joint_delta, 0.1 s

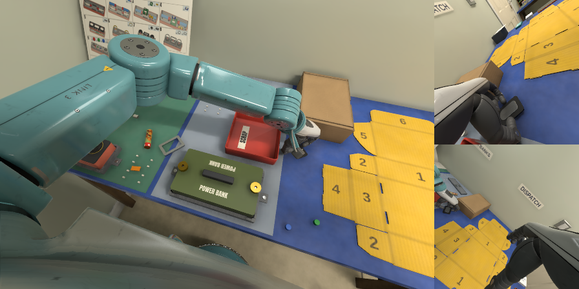R joints -8 75 76 125 95 -112 22, 314 -453 313, 0 0 -100, 100 0 0, 96, tips 15 -12 123, 21 106 124, 4 106 125. L joints 92 4 -105 82 58 -43 46, 507 -118 1, -2 -3 -100, -65 76 -1, 20, tips 17 -22 107, 17 -70 108, 6 -44 66. Torso joints 251. Base. Head 18 57. Camera 157 22 470, 52 17 -84, 31 -95 0

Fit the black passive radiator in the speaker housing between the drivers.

L502501501503501498500485t500492497i502510496m500500498 B500500500
